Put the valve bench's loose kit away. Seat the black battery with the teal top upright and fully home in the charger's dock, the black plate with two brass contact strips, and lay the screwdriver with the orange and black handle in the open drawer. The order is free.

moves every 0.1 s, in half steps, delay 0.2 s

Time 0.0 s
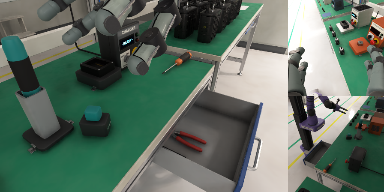C536 R484513294435548441438511577126t518426647i518574647m482574647r482426647e565446269

hold
R498508508502504498500t500506500i500494500m500494500r500506500
R495524520502508492500t500512500i500489500m500489500r500511500
R492540534505514488500i500489500m500489500r500511500
R487556547509522485500t500509499i500489499m500489499r500511499
R485566553509526483500t500506500i500489500m500489500r500511500
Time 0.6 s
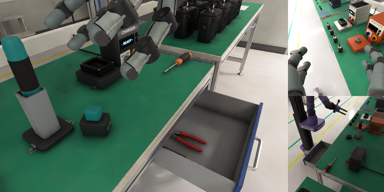C536 R483516297435551444442513580115t518435647i518566647m482566647r482434647e565446269

R482570557509528481500t500505500i500489500m500489500r500511500
R482572561511530481500t500506500i500488500m500488500r500512500
R484570559511530483500t500507500i500489500m500489500r500511500
R484572559511530485500t500508500i500496500m500496500r500504500
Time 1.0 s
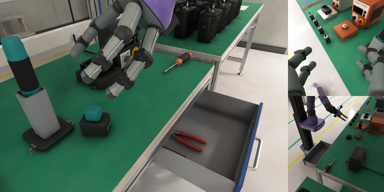C536 R479531310433564461460514591094t518443647i518553647m482553647r482447647e561448274

R482572559511532485500t500508500i500496500m500496500r500504500
R482572559513532485500t500508500
R482570559513532487500t500500501i500492499m500492499r500508499
R482568557511530489500t500509499i500479497m500479497r500521497
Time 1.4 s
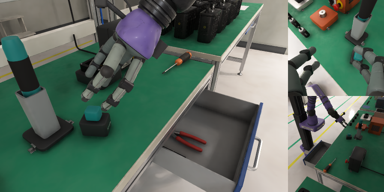C536 R476548323435574482484510598077t518452647i518545647m482545647r482455647e555452279

R485564551511528491500t500502500i500499500m500499500r500501500
R487550541508524493500i500505501m500505501r500495501
R490534529506518494500
R495518516504510496500
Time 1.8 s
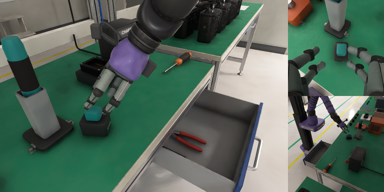C536 R472563336440580501506503600060t518458647i518534646m482534646r482466646e548457285

R498506504
R500500500
hold
hold
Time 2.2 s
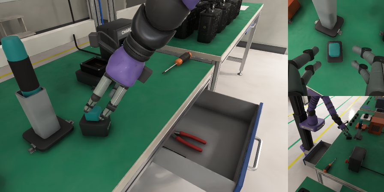C536 R471566339442581507512500599069t518457647i518542647m482542647r482458647e544459286

R498508500t500501500i500499500m500499500r500501500
R492520498t500507499i500491499m500491499r500509499
R488532495t500503500i500498500m500498500r500502500
R488536495t500505499i500493499m500493499r500507499
R490536497t500499500i500502500m500502500r500498500
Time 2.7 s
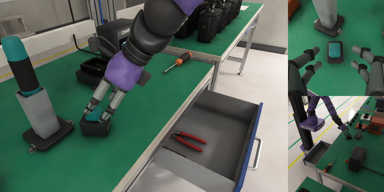C536 R470569339442581507512500599062t518460646i518539647m482539647r482461647e544460288

R492532500t500501500i500499500m500499500r500501500
R494524502t500501500
R496516500
R498508500t500501500
